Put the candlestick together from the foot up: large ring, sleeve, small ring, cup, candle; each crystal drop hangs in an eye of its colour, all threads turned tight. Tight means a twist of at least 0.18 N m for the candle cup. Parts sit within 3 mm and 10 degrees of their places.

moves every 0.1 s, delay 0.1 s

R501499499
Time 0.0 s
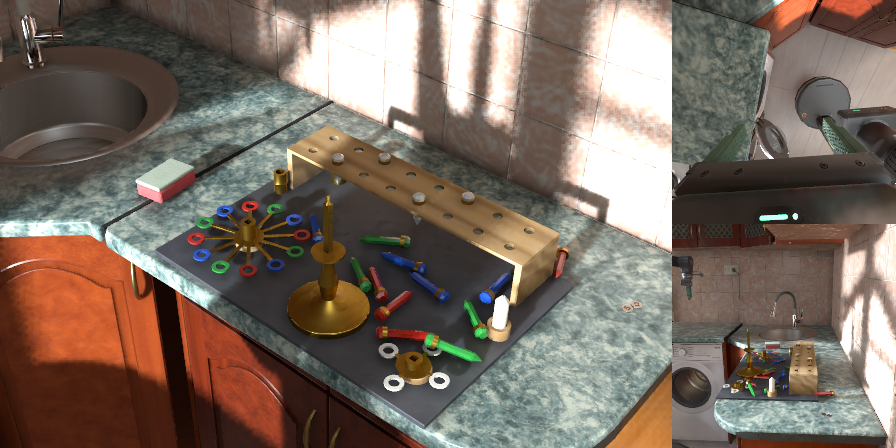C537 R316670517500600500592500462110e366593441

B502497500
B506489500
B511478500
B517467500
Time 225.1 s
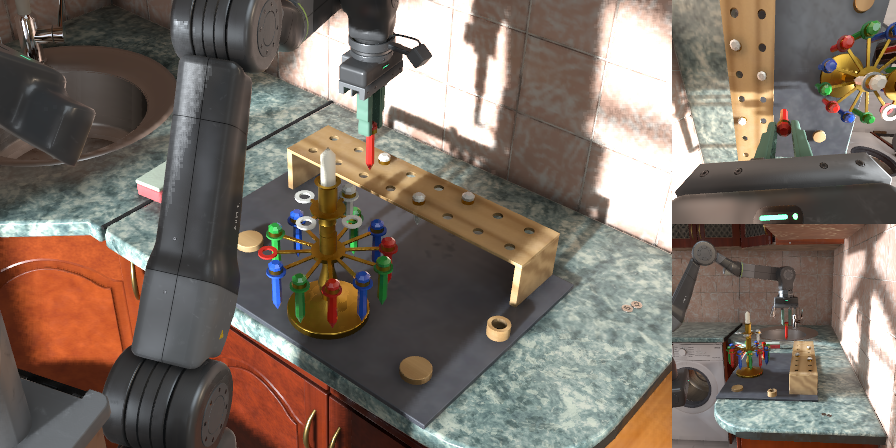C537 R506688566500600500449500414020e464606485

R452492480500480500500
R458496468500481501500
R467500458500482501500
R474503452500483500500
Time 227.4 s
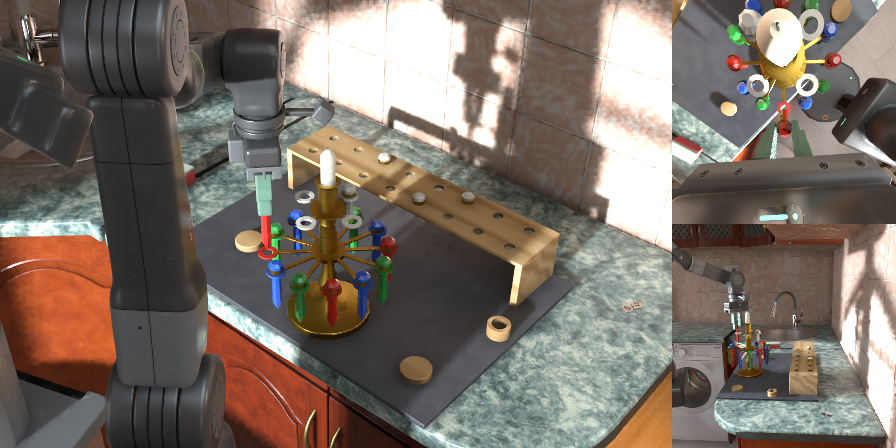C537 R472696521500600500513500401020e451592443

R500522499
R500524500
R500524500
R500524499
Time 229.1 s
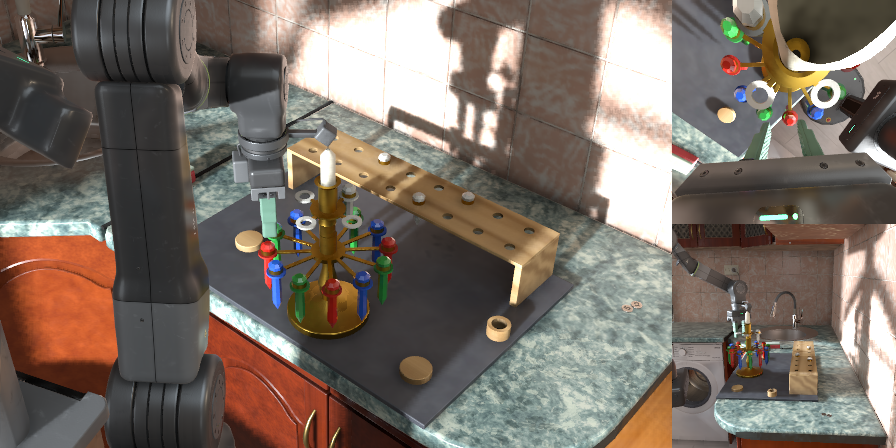C537 R474701527502600500511500401038e451593452

R514472543500503496500
R515474545500504496500
R517476545501504496500
R523482544501504495500
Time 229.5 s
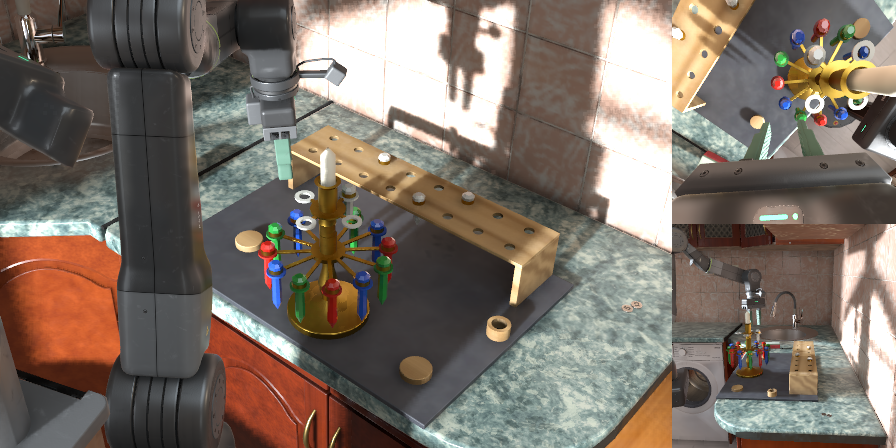C537 R481690547508600500505499400038e453596464

R531489541500505494500
R539501534500506495500
R545511525501505495500
R547520515501505495500
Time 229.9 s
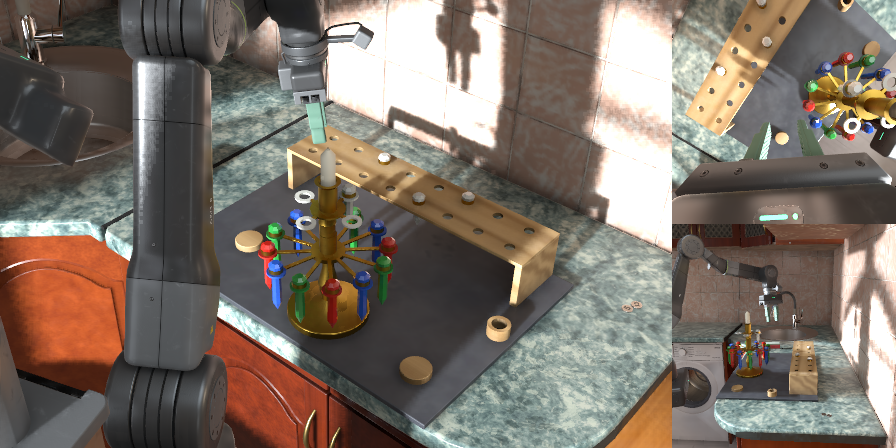C537 R497689562515599499497499400038e458603480

R546526508501504495500
R546530504500504495500
R545531502500504495500
R544531502500504495500
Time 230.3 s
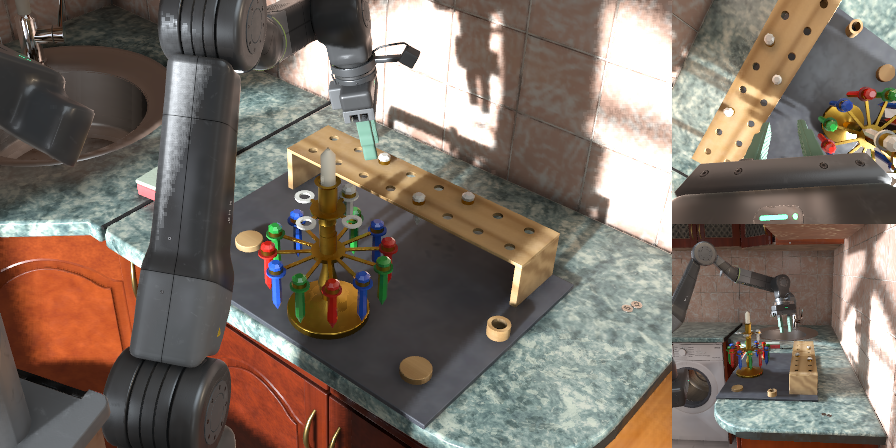C537 R517702565522598497490499400038e466610490

R540530501500503496500
R529528500
R517524499501501498500
R507513498
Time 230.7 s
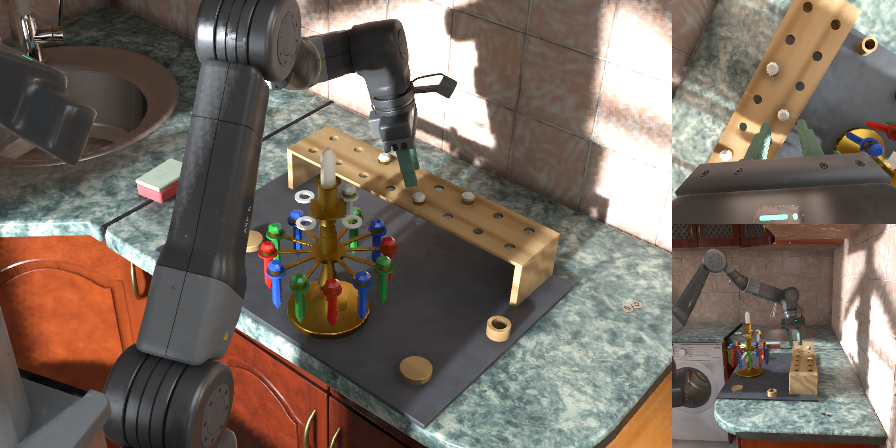C537 R531714566526597496487500401038e473616497

R501504498
R499499499500500500500
hold
hold
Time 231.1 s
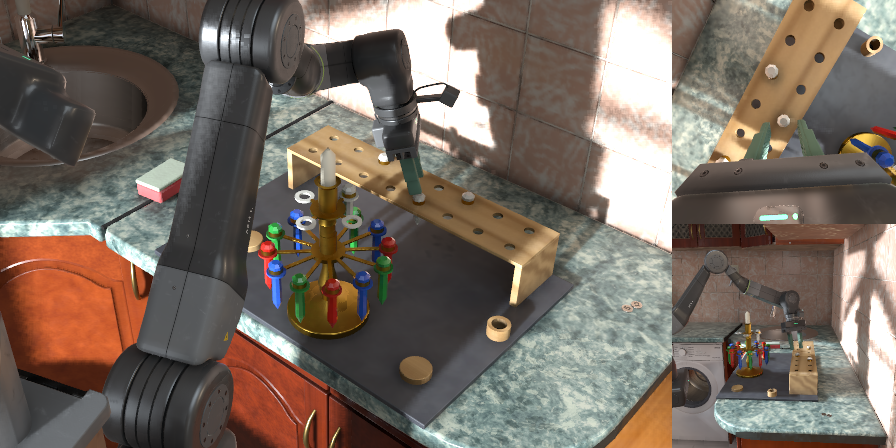C537 R531716566526596496487500401038e474617497

hold
hold
hold
R499498499
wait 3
R502507498
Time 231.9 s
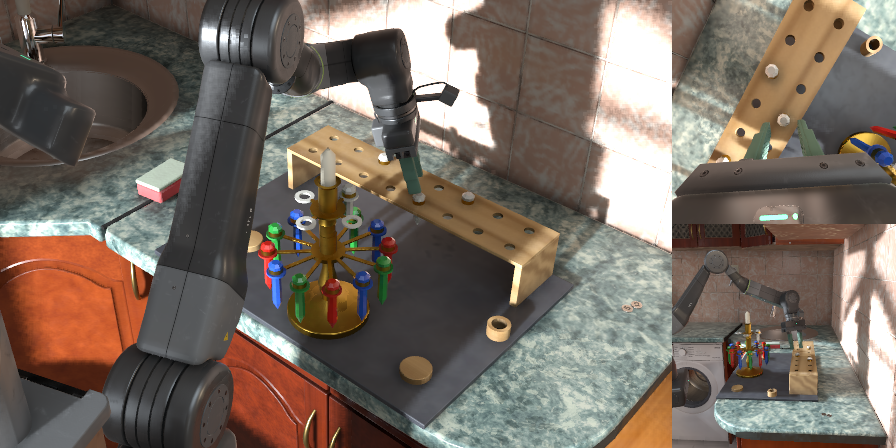C537 R531715566526596496487500401038e474617497

R504515498
R505517499
R504514499
R502508498
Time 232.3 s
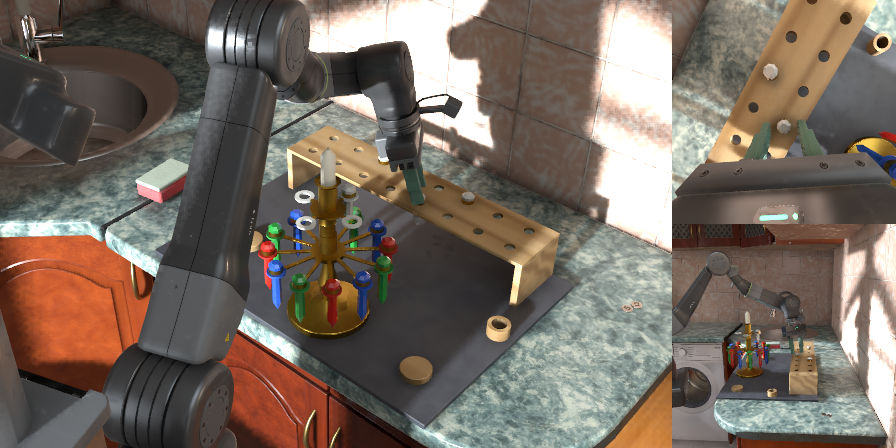C537 R533722565526597496487500401038e475619500

R501503499
R500501499
hold
hold
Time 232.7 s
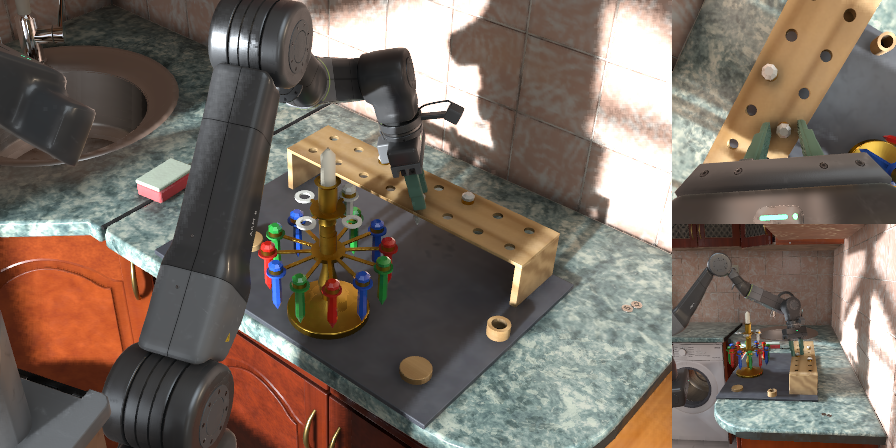C537 R533723565526597496487500401038e476620500

R499499499500500500462
hold
hold
hold
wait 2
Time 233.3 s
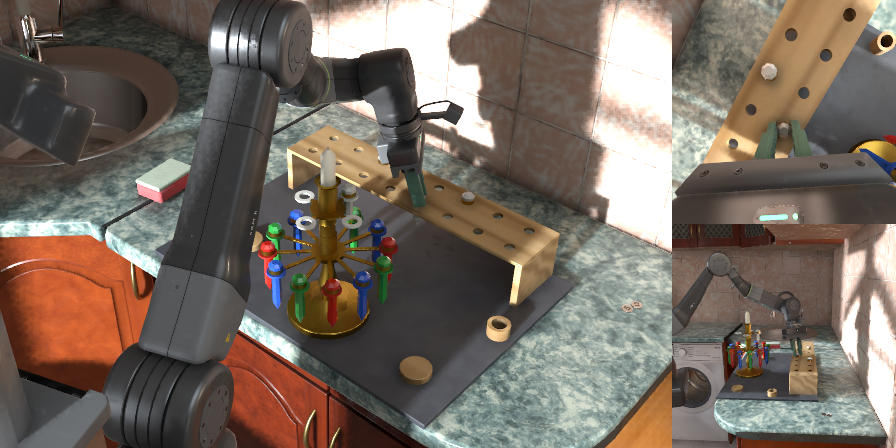C537 R533723565526597496487500401020e476620500

R500497499
R500486499
R500474499
R498463498
R494458496500502500500
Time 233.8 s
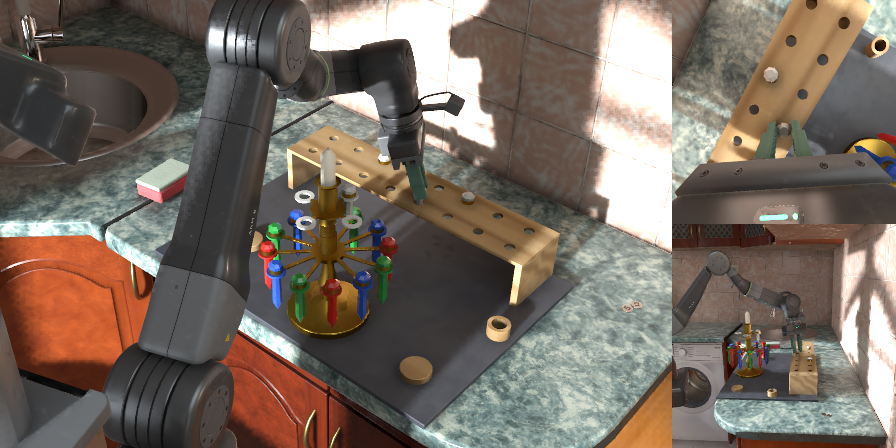C537 R533713565526597496487500401020e474616496

R483461487500506500500
R471467477500509500500
R464471470500511500500
R461474469500513501500
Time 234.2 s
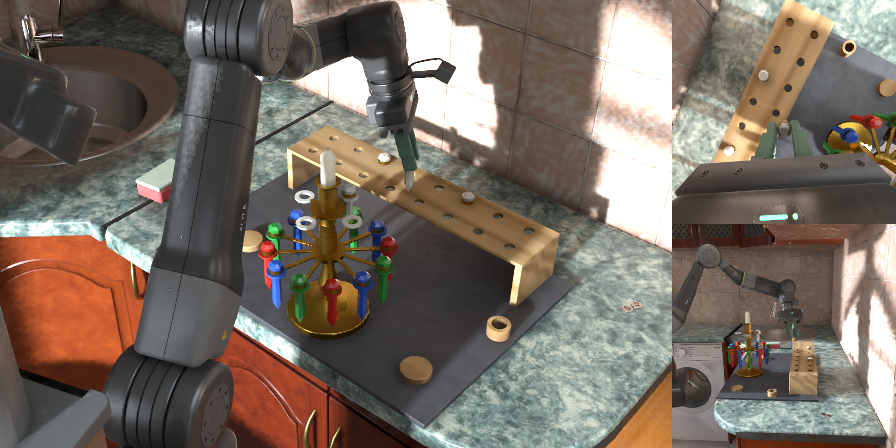C537 R524700558526596494477500403020e467607485

R461476468500513501500
R461476468500513500500
R461475468500513500500
R461475469499513501500
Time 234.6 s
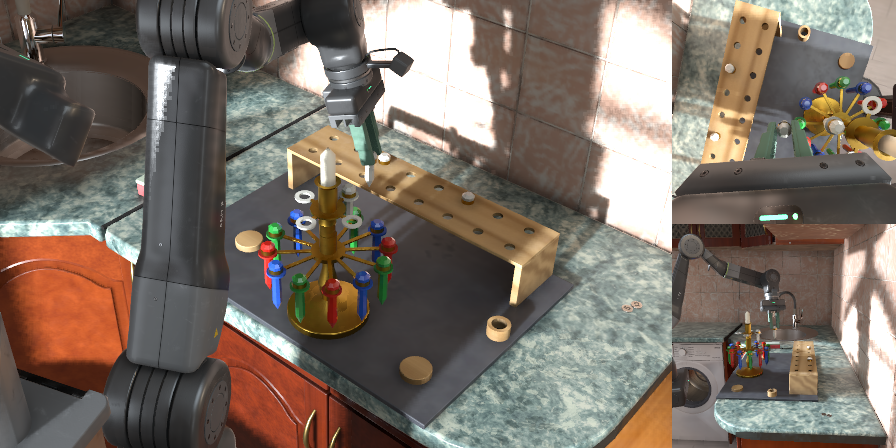C537 R507689545524597490459501409020e458598470

R461475469499513501500
R462478470500512500500
R470489475500510500500
R479500483499507501500
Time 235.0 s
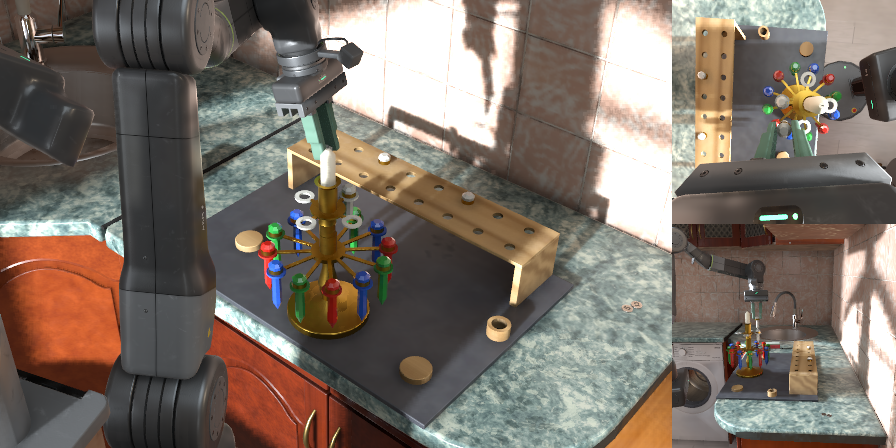C537 R490680531522597486442501419020e452594456

R490503492499504501500
hold
hold
hold
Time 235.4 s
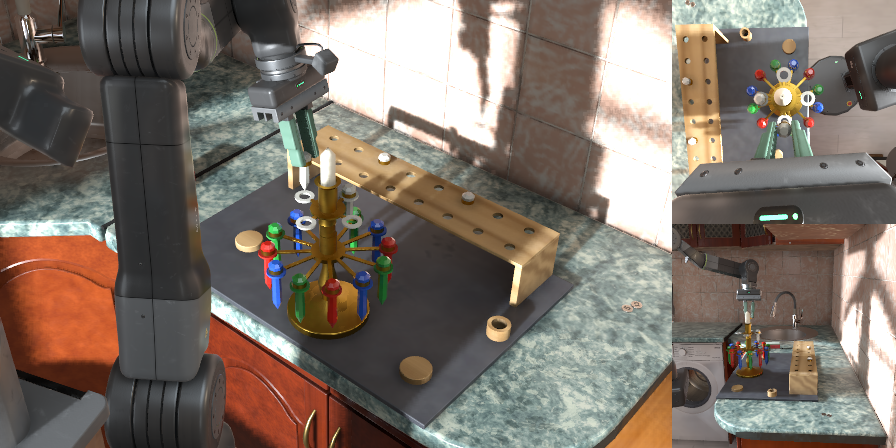C537 R487680529520597484439500421020e452594455

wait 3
R500500500
hold
R500500499
hold
R500500499
R499504499
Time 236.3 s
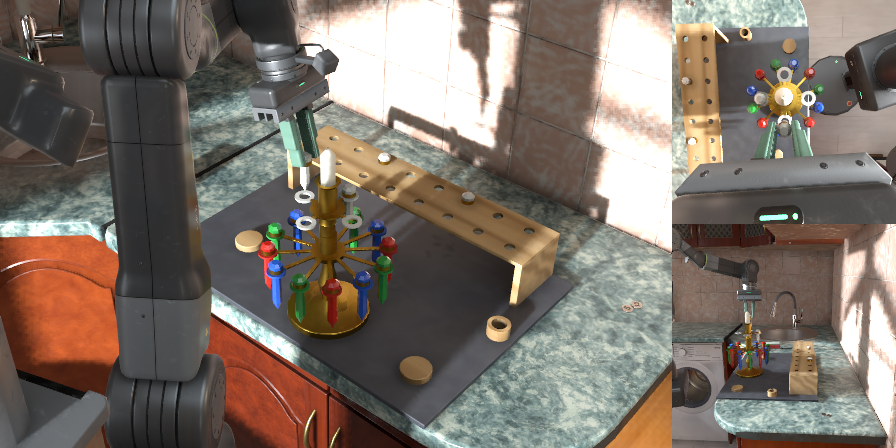C537 R487681529520597484439500421020e452594455

R499510499
R499516499
R500520500
R500522500
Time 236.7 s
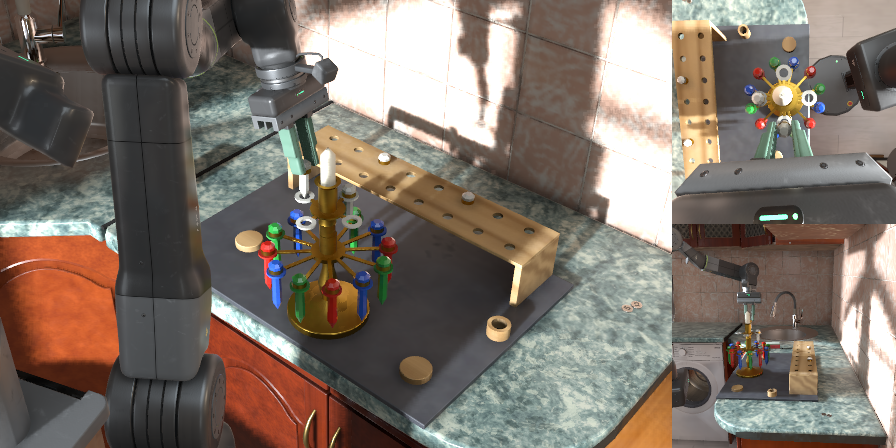C537 R487687529520597484439500421020e452594457

R500521499
R500516499
R500510499501500500512
R500504499
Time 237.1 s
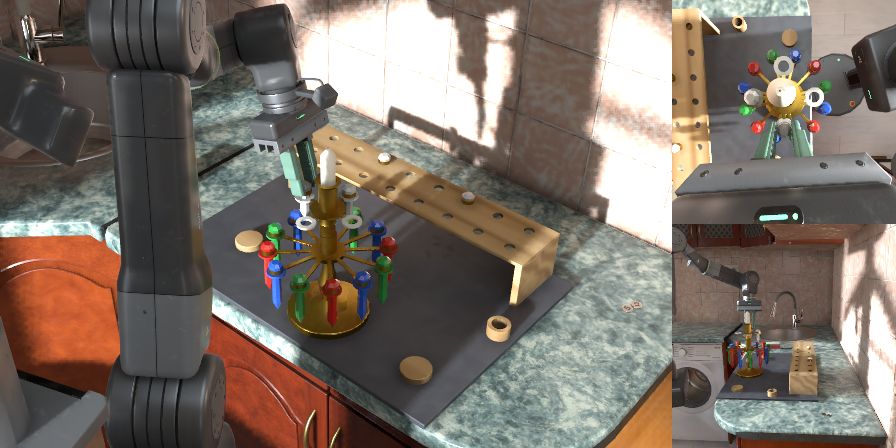C537 R487694529520597484439500421020e452595460

hold
hold
hold
hold
hold
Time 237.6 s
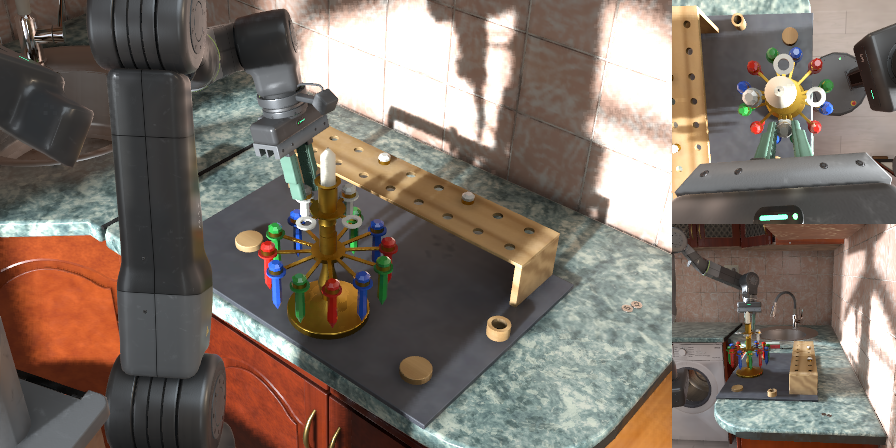C537 R487695529520597485439500421022e452595460

hold
hold
hold
R499488500
R500477503501502501506
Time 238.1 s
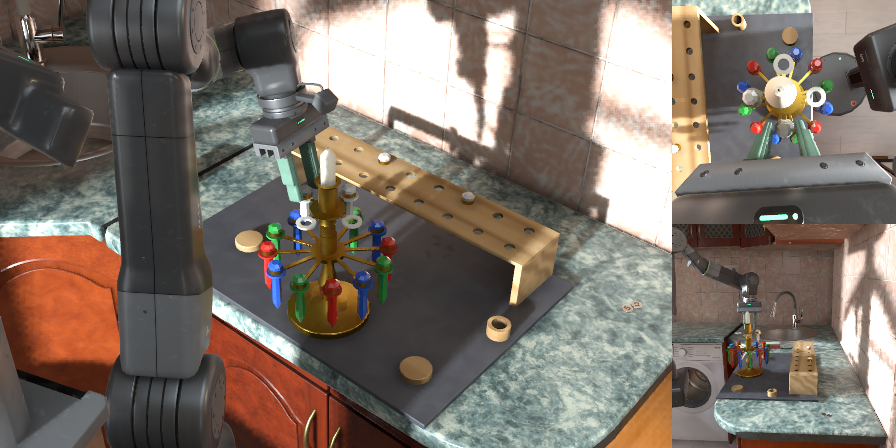C537 R487693530520597485439500421032e452595459

R512480509505511505500
R528490516510521510500
R539500522514527512500
R543507524516529511500
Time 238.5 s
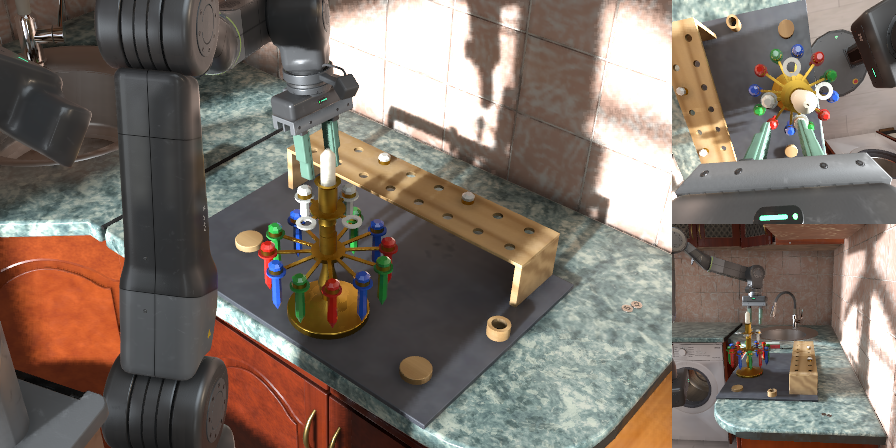C537 R497688536505600494420501440038e457596462

R544511524517528508500
R545512524516525506500
R545513523513520504500
R546515522511516503500
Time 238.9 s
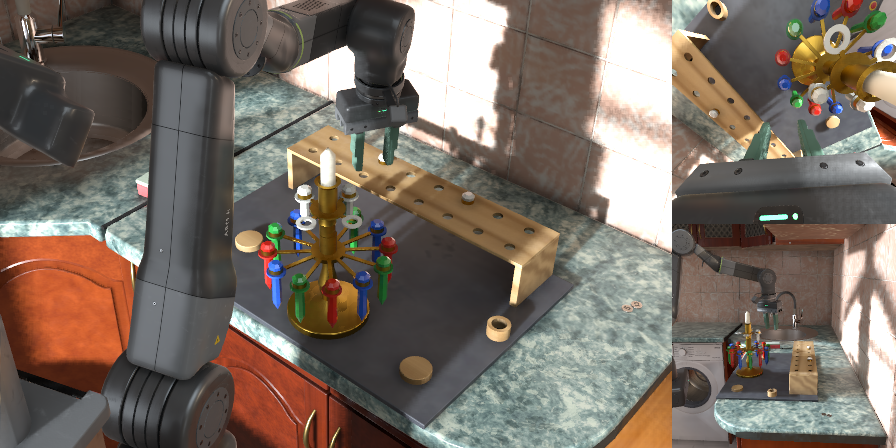C537 R517693547496599517403501474038e468599469

R545517521508511502500
R544519519505507501500
R543521519503504500500
R542522518
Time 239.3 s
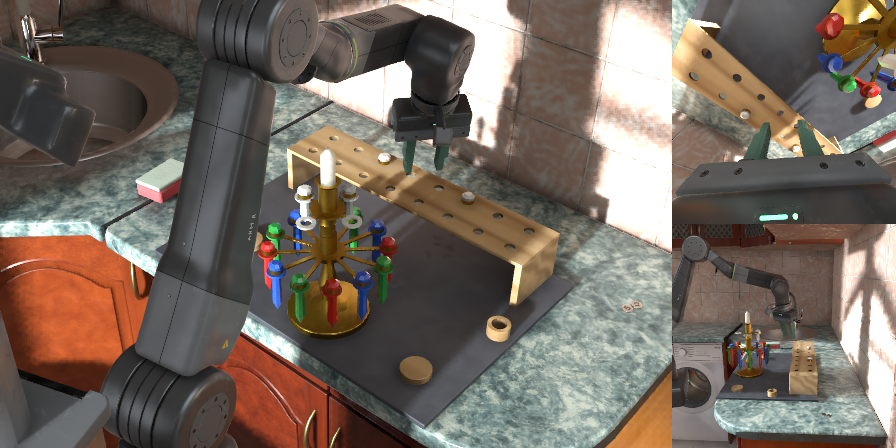C537 R537702556496597525401500486038e480607479

R540523518
R537523517
R525523513
R512520509
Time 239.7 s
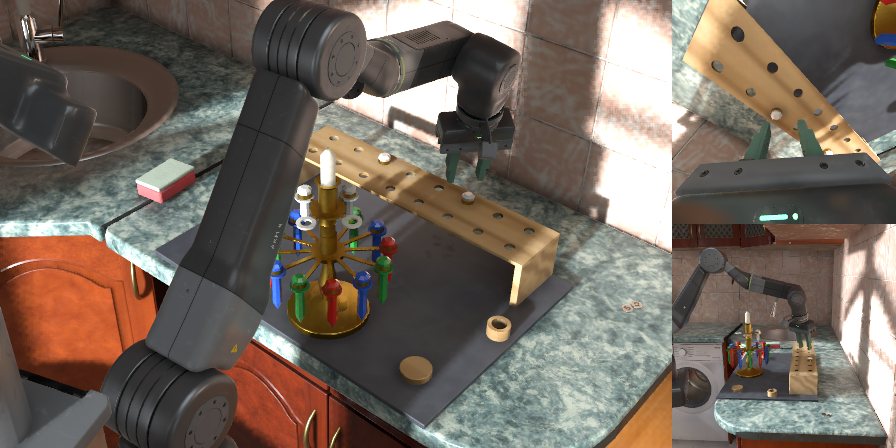C537 R552712563496597525401500486038e492618490

R503511504
R500503501
hold
hold
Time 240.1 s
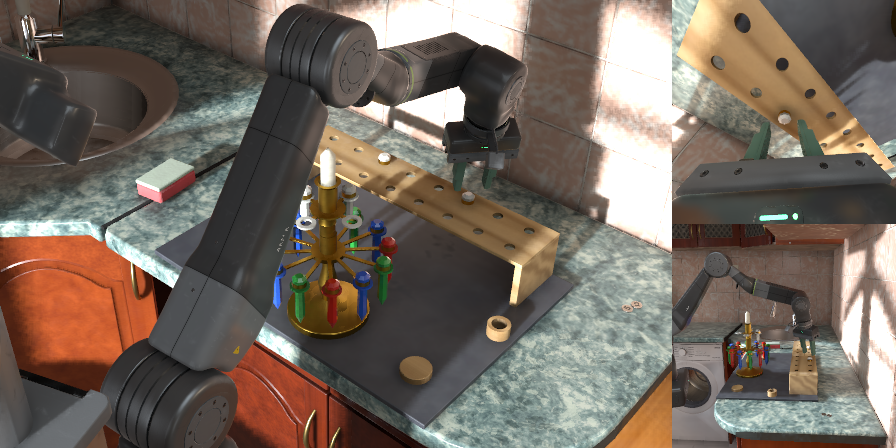C537 R553716565497597526401500486038e493620491

hold
hold
R498498499
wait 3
R498507501
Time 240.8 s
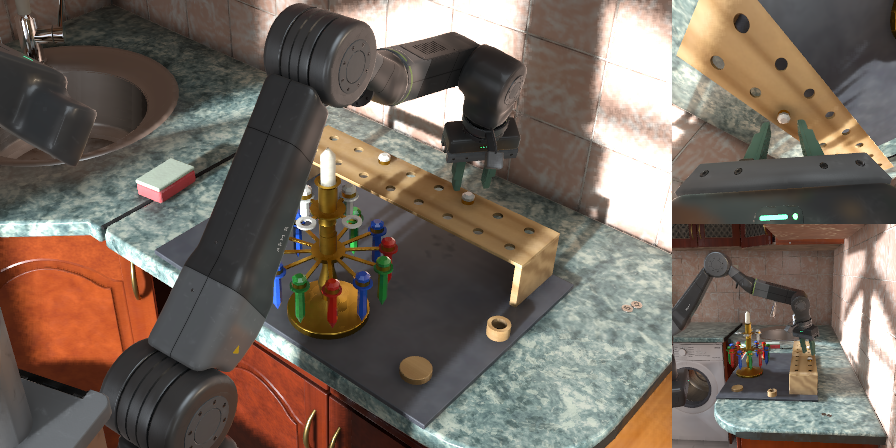C537 R553715565497597526401500486038e493620491

R498515503
R498517503
R498513502
R498508501
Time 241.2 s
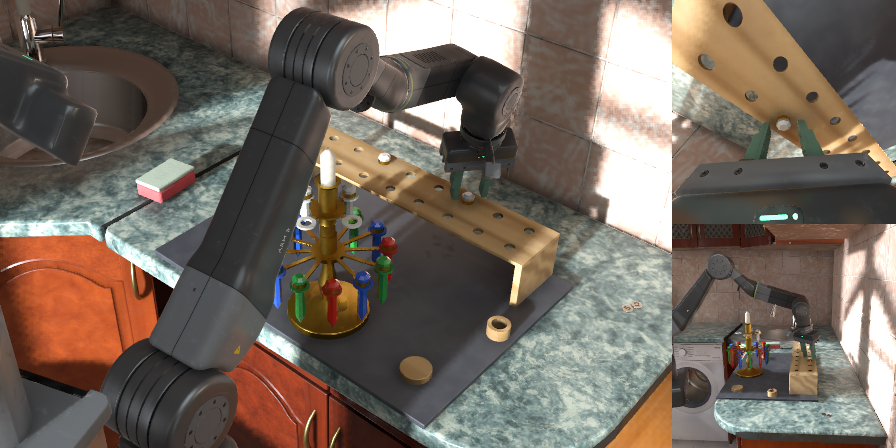C537 R553722566497597526401500487038e494623494

R498504501
hold
R499499499
R499499499500501500462
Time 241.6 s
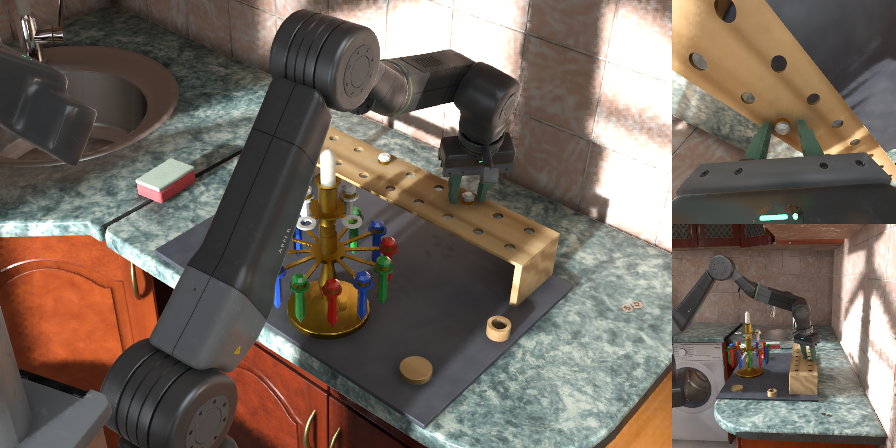C537 R552723566497597526401500486038e494623494

hold
R499499499500500500500
hold
hold
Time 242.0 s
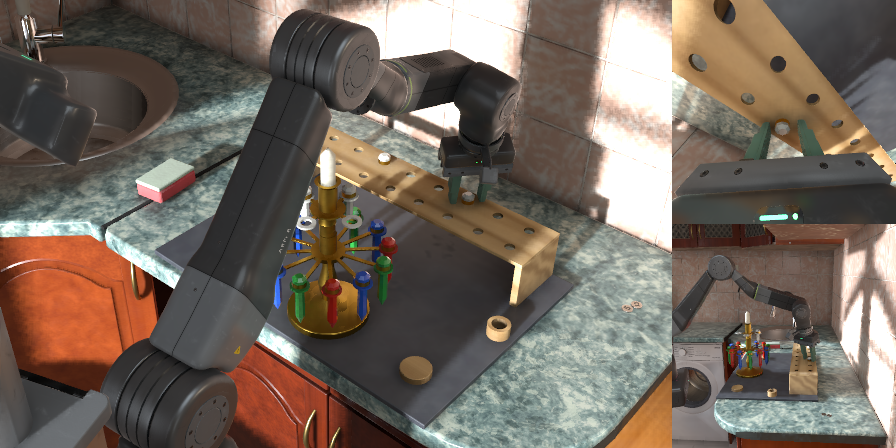C537 R552723566497597526401500487020e494623494

hold
R499497500
R499486500
R499474499
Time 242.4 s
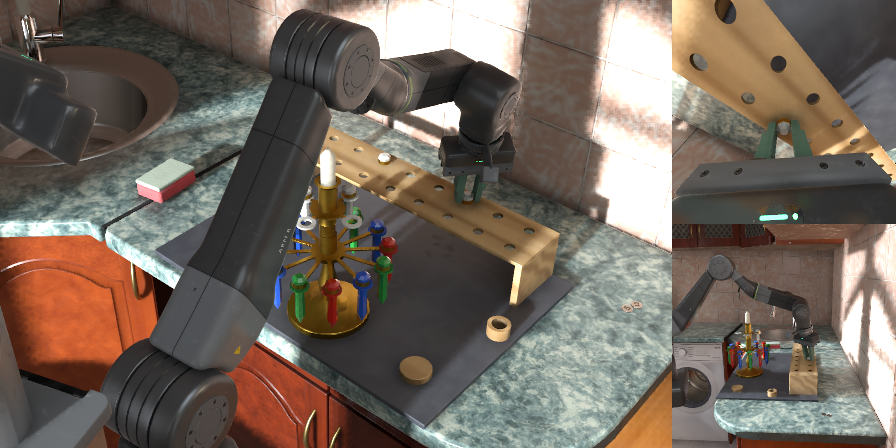C537 R552721566497597526401500487020e494622494

R498463497500499500500
R495458495500498500500
R484462484500493500500
R472469473500488500500
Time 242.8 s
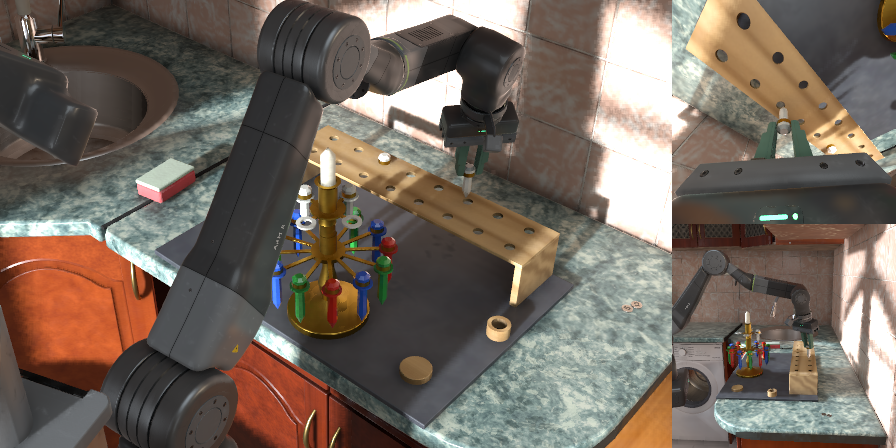C537 R550705563496597525402500482020e489615487

R466474465500485500500
R464477463500484500500
R463479463500484501500
R463480463500484501500
